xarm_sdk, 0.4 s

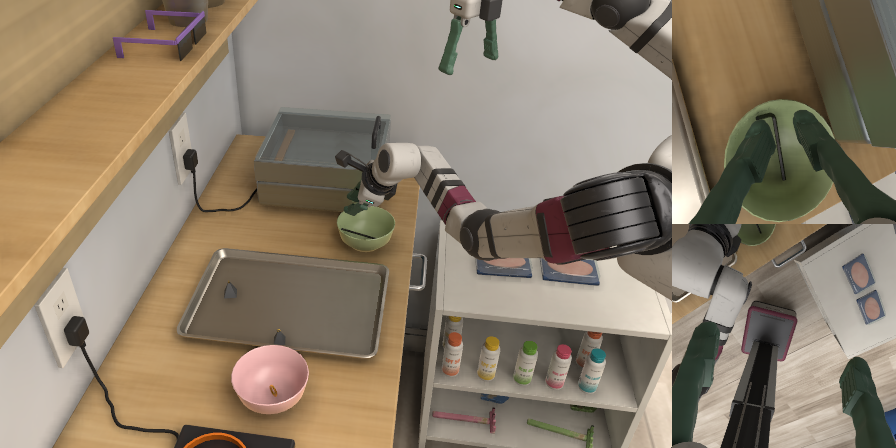R 527 8 1336, 0 0 -100, 0 -100 0, 100. L 669 160 999, 61 3 -79, 59 -69 43, 18. Camera -243 862 1798, 65 -47 -60, -59 -81 0
right.set_servo_cartesian([527.0, 7.9, 1335.6, -180.0, 0.1, 0.0])
right.set_gripper_position(850)
left.set_servo_cartesian([669.4, 160.5, 999.0, 151.7, -25.7, 53.9])
left.set_gripper_position(153)

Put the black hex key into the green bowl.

right.set_servo_cartesian([527.2, 7.8, 1335.6, -180.0, 0.0, 0.0])
left.set_servo_cartesian([661.8, 161.0, 1038.3, 151.9, -25.7, 53.8])
